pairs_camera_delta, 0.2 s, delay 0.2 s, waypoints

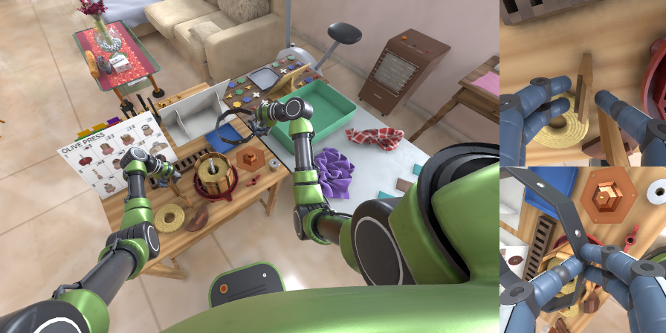R 27 -152 853, -31 28 91, 85 52 13, 0, tips 0 -7 145, 12 7 146, -12 7 146. L -372 75 969, -6 51 86, 96 -21 19, 22, tips 0 20 145, 12 -19 147, -12 -19 147. Base. Camera 1757, 0 -51 -86

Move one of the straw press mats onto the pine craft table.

R: position x=+0 y=-1 z=-2 rotation rx=-0.1 ry=+0.1 rz=-0.2 thumb thumb_x=+0 thumb_y=+23 thumb_z=-14 index index_x=+0 index_y=-18 index_z=-10 middle middle_x=+0 middle_y=-17 middle_z=-9 | L: position x=+10 y=-26 z=-43 grip=+20 thumb thumb_x=+0 thumb_y=+13 thumb_z=+0 index index_x=+0 index_y=-13 index_z=-1 middle middle_x=+0 middle_y=-13 middle_z=+0 | base forward=+0 left=+0 turn_left=+0.0
